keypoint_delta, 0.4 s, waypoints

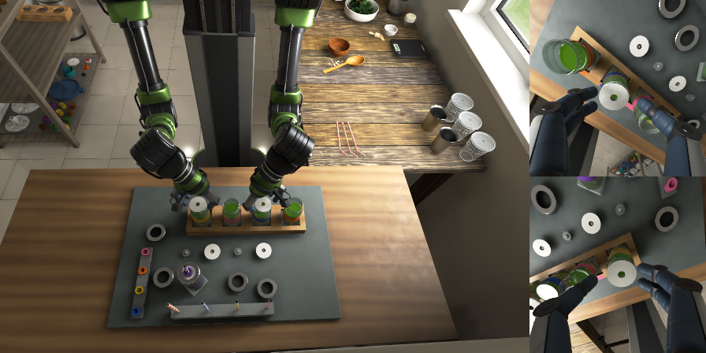R -142 781 368, 0 100 0, -96 0 27, 55, tips 0 -37 145, 12 35 146, -12 35 146. L 43 780 373, 0 100 0, -81 0 -59, 55, tips 0 36 145, 12 -35 146, -12 -36 146. Base. Camera 1808, 5 86 51, 100 -6 0

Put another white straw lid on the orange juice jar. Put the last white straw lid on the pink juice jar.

R528518430505500531492499467t500500500i500500500m500500500 L507518425493500512507500488t500500500i500500500m500499500 B500500500
